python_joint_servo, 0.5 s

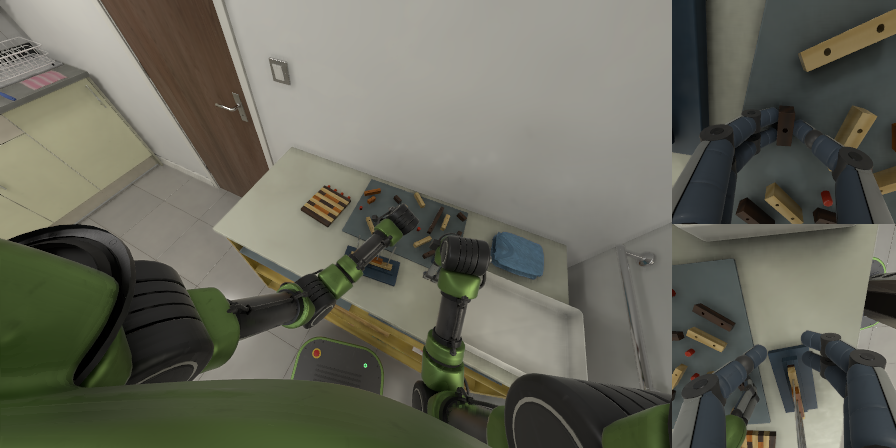R joints -4 -7 140 -12 -95 -166, 418 -219 155, 0 0 -100, -97 26 0, 34, tips 0 -26 146, 12 25 147, -12 25 147. L joints -37 24 77 -24 -68 -142, 577 -100 28, 0 0 -100, 100 -3 0, 12, tips 0 16 146, 12 -13 147, -12 -13 148. Torso joints 678. Base. Camera 102 14 801, 53 11 -84, 21 -98 0
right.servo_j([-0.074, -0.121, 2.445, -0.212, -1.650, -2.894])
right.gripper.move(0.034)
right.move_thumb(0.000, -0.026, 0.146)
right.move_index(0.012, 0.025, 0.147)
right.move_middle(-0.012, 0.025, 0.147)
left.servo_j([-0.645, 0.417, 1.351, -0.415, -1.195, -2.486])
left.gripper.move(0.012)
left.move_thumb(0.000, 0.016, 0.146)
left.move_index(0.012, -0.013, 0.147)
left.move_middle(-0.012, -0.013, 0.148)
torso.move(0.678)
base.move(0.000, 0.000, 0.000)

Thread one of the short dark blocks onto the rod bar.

right.move_index(0.012, 0.026, 0.147)
left.servo_j([-0.645, 0.417, 1.351, -0.414, -1.194, -2.487])
left.gripper.move(0.000)
left.move_thumb(0.000, 0.010, 0.143)
left.move_index(0.012, -0.009, 0.145)
left.move_middle(-0.012, -0.009, 0.146)
base.move(0.000, 0.000, -0.001)
